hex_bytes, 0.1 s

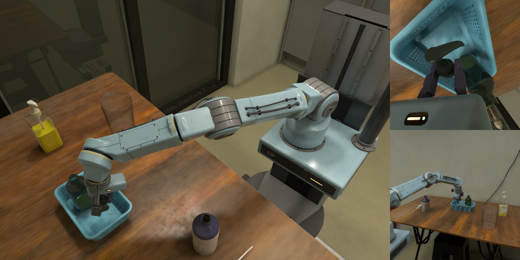R -291 774 475, -21 97 -10, -88 -24 -41, 30. Base. Camera 863, 0 71 71, 100 0 0

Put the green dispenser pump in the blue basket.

7FF7D3887800800800A99800800800
